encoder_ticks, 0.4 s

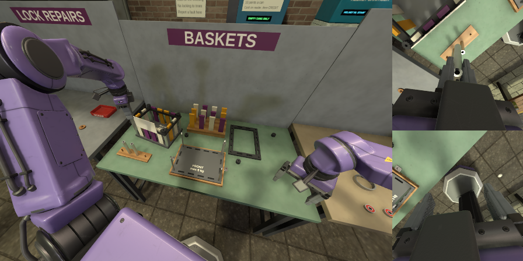R joints 141 44 45 120 95 83 -126, 425 -177 1054, 0 0 -100, -36 -93 0, 94. L joints 159 23 -33 88 13 -73 -61, 436 561 1097, 0 1 -100, -71 -71 -1, 17. Torso joints 787. Base. Camera 123 37 1505, 63 31 -71, 45 -90 0
3649,2544,2560,3411,3126,2994,613,94,3854,2309,1669,3045,2200,1218,1358,17,787,0,0,2048

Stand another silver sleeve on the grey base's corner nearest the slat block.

3649,2545,2560,3411,3126,2993,612,94,3823,2202,1783,3046,2267,1178,1488,0,787,0,0,2048
